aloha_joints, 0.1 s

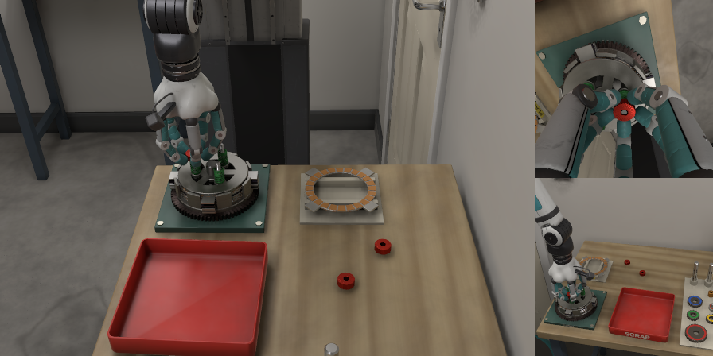R joints 6 33 124 1 23 155, 478 -40 951, 0 0 -100, -95 -32 0, 24, tips 0 -19 147, 19 -6 147, 12 17 147, -12 16 147, -18 -6 147. Torso joints 816. Base. Camera 1372 173 1562, -80 -8 -59, -7 100 -5
[0.099, 0.568, 2.170, 0.012, 0.399, 2.701, 0.15, 0.000, -0.019, 0.147, 0.019, -0.006, 0.147, 0.012, 0.017, 0.147, -0.012, 0.016, 0.147, -0.018, -0.006, 0.147, 0.816, 0.000, 0.000, 0.000]

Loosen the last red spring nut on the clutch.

[0.100, 0.568, 2.170, 0.011, 0.400, 2.696, 0.05, 0.000, -0.017, 0.145, 0.015, -0.005, 0.145, 0.010, 0.013, 0.145, -0.008, 0.011, 0.145, -0.013, -0.004, 0.145, 0.816, 0.000, 0.000, 0.000]
